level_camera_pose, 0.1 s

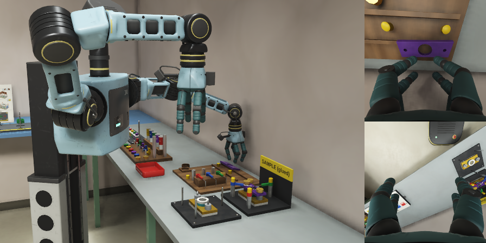R 24 185 894, 0 100 0, 16 0 99, 112, tips 19 -66 131, 19 66 131, -19 66 131, -19 -66 131. L 250 513 1675, 5 100 3, -42 0 91, 30, tips 19 23 131, 19 -23 131, -19 -23 131, -19 23 131. Base. Camera 566, 0 20 98, 100 -1 0
R506546473500600500516500599112t500500500i500500500m500500500r500500500 L562628669505600503458500591030t500500500i500500500m500500500r500500500 B500500500

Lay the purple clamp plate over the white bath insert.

L563629669506600503458499591030r500499500
